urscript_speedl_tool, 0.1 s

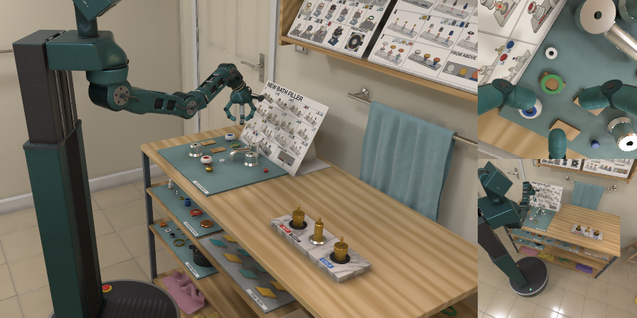R 18 768 2007, 0 100 0, -82 0 -57, 45, tips 0 -31 137, 27 15 137, -27 16 137. Base. Camera 899, 1 42 91, 100 -1 0

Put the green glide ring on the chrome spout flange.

speedl(in_tool([0.000, 0.000, 0.000, 0.00, 0.00, 0.00]), a=5)
rq_move(177)
set_thumb([0.000, 0.000, 0.000])
set_index([0.000, 0.000, 0.000])
set_middle([0.000, 0.000, 0.000])
set_base([0.000, 0.000, 0.12])
